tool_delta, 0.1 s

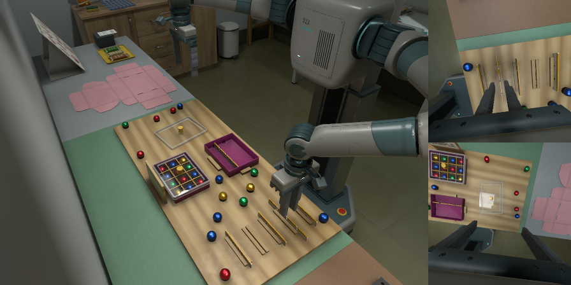R -125 524 1089, 0 100 0, -52 0 85, 128. L 196 721 551, 0 100 1, -85 1 -53, 26. Base. Camera 791, -2 64 77, 100 3 0

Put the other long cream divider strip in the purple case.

R501501501500500500500 L505500508500501500500 B500500500
